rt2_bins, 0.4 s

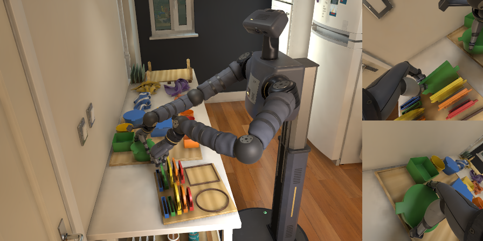R 660 -92 62, 1 7 -100, 42 -91 -5, 96, tips 14 -18 119, 21 118 117, 3 116 120, -13 113 118, -28 108 99. L 568 184 142, -6 -11 -99, -100 0 6, 0, tips 15 -42 124, 23 -54 125, 6 -52 125, -10 -43 56, -22 -42 51. Base. Camera 562 1280 894, -7 -89 -45, -99 11 -5

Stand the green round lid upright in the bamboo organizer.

0 128 127 139 154 126 128 0 128 127 129 127 127 128 128 128 128 128 128 128 128 128 128 119 130 127 146 127 134 254 128 128 128 128 128 128 128 128 128 128 128 128 128 128 128 128 128 128
